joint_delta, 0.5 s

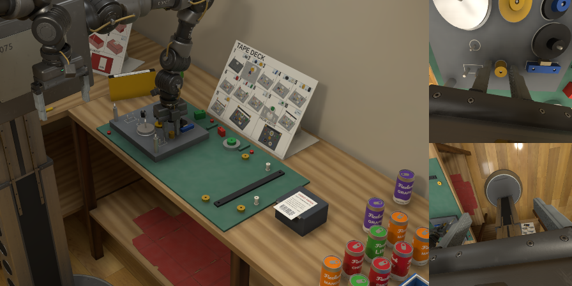R joints 129 6 -86 128 -69 35 -141, 315 -30 534, 0 0 -100, 0 -100 0, 110. L joints -14 86 -83 112 8 -26 71, 36 528 59, 0 0 -100, 26 97 0, 32. Torso joints 928. Base. Camera 1506 -687 1335, -59 57 -57, 70 72 0

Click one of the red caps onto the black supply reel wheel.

R500499499498500500498500 L532564537522423539543500 B500500500
